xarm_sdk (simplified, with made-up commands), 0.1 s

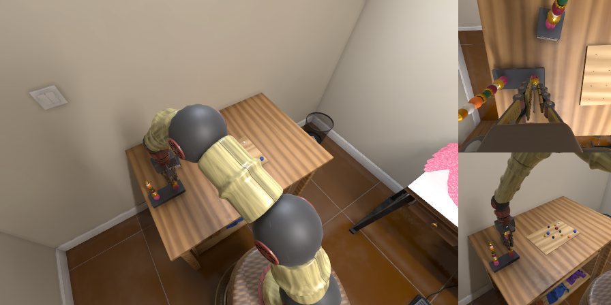R 557 357 113, 0 -1 -100, 38 -92 0, 13. Base. Camera 50 183 977, 57 -11 -81, -18 -98 0
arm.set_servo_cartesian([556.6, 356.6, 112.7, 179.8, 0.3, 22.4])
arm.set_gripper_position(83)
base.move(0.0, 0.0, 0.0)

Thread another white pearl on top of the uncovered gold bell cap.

arm.set_servo_cartesian([556.3, 356.7, 99.3, 180.0, 0.1, 22.4])
arm.set_gripper_position(23)
base.move(0.2, -0.1, 0.0)
